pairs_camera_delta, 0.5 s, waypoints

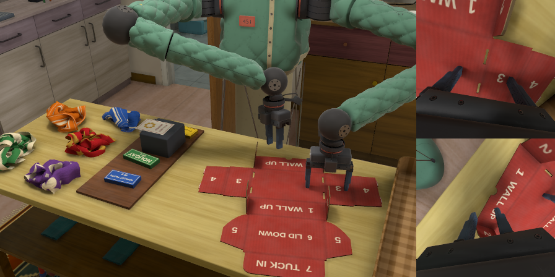R 219 14 1435, 8 92 38, 51 29 -81, 40. L 355 138 1300, 4 85 52, 98 6 -18, 100. Base. Camera 825, -4 -85 -52

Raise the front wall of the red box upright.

R: position x=-7 y=-11 z=+28 rotation rx=-1.8 ry=+27.3 rz=+15.0 | L: position x=+1 y=+15 z=+8 rotation rx=-0.1 ry=+0.0 rz=+0.0 | base forward=+0 left=+0 turn_left=+0.0
